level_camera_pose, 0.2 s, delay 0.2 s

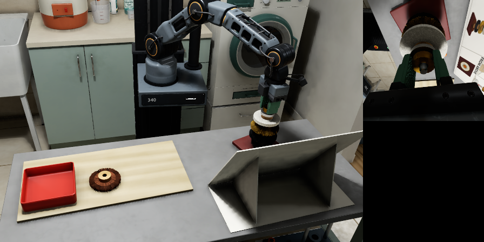R 326 628 1019, 0 100 0, 35 0 -94, 33. Camera 814, 2 57 82, 100 -4 0
R582657505500600500535500406033

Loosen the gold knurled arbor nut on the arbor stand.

R581657505500600501596500471000
